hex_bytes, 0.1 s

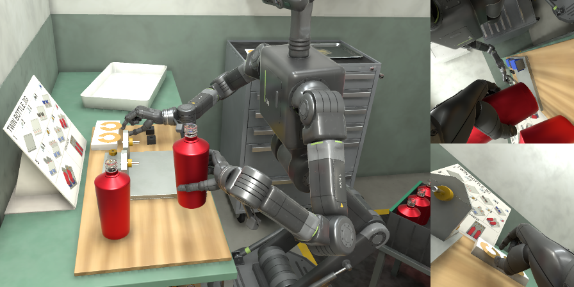R -287 695 1414, -76 65 -11, -64 -76 -9, 7, tips 15 31 124, 15 62 125, 6 44 74, -10 40 66, -21 39 60. L -36 574 913, -89 34 31, -33 0 -95, 69, tips 18 -3 125, 20 -88 125, 4 -87 125, -12 -87 122, -27 -101 104. Base. Camera 762, 2 46 89, 100 -5 0

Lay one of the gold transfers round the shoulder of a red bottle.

8037FA80E800800800EB58008008008008008008008008008008008008008008008008008008008008006EE7F18018008008008008008008008008008008007C87DB800800800
